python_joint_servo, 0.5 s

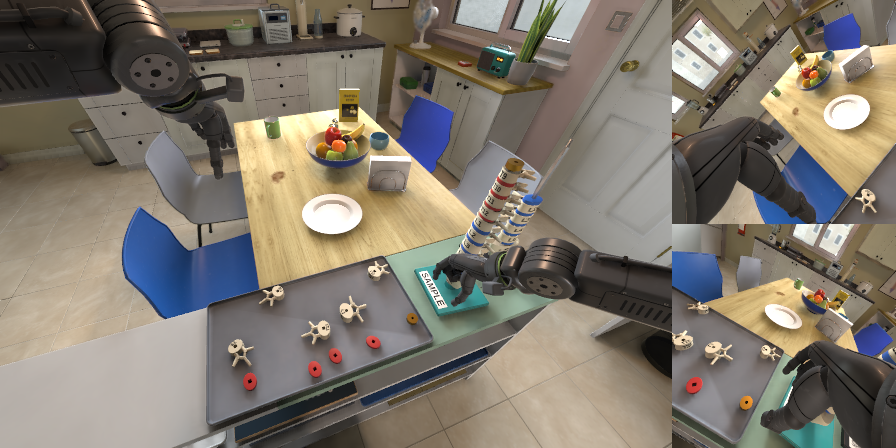R joints 101 90 -124 129 64 -34 43, 409 -284 175, -6 26 -96, 98 18 -1, 36, tips 12 6 104, 12 72 105, 6 37 62, -8 34 55, -18 33 50. L joints 132 35 -116 101 90 -67 65, 556 119 434, 0 0 -100, -100 0 0, 81, tips 13 10 103, 18 -89 104, 3 -90 105, -11 -90 102, -24 -88 86. Torso joints 739. Base. Head -8 44. Camera 134 -13 663, 71 -10 -70, -14 -99 0
right.servo_j([1.767, 1.574, -2.160, 2.245, 1.108, -0.598, 0.755])
right.gripper.move(0.036)
right.move_thumb(0.012, 0.006, 0.104)
right.move_index(0.012, 0.072, 0.105)
right.move_middle(0.006, 0.037, 0.062)
right.move_ring(-0.008, 0.034, 0.055)
right.move_little(-0.018, 0.033, 0.050)
left.servo_j([2.306, 0.606, -2.017, 1.759, 1.570, -1.170, 1.136])
left.gripper.move(0.081)
left.move_thumb(0.013, 0.010, 0.103)
left.move_index(0.018, -0.089, 0.104)
left.move_middle(0.003, -0.090, 0.105)
left.move_ring(-0.011, -0.090, 0.102)
left.move_little(-0.024, -0.088, 0.086)
torso.move(0.739)
base.move(0.000, 0.000, 0.000)
head.move(-0.139, 0.767)

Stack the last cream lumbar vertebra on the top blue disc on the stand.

right.servo_j([1.397, 0.969, -1.996, 2.116, 0.447, -0.808, 1.643])
left.servo_j([2.308, 0.608, -2.016, 1.762, 1.571, -1.171, 1.138])
head.move(-0.141, 0.767)
